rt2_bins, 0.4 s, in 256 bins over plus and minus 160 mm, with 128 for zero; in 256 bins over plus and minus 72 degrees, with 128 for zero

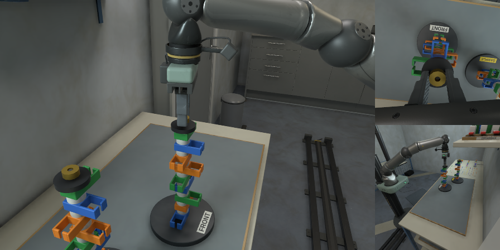R 665 243 314, 0 0 -100, -20 98 0, 25. Base. Camera 496 734 566, 27 -84 -46, -95 -32 2

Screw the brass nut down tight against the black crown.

0 128 128 128 128 128 98 255 128 128 128
